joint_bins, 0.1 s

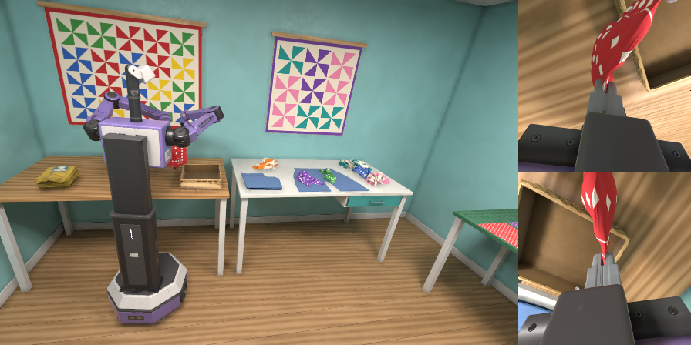R joints 123 41 57 104 92 89 68, 477 -157 282, -8 7 -99, 67 74 0, 3. L joints 120 8 72 106 87 81 -137, 380 -70 281, 9 -5 -99, -41 -91 1, 4. Torso joints 833. Base. Camera -1386 -618 881, 92 -7 -39, -3 -100 9

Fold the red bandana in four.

128 128 128 128 128 128 128 12 128 128 128 128 128 129 128 4 128 128 128 140
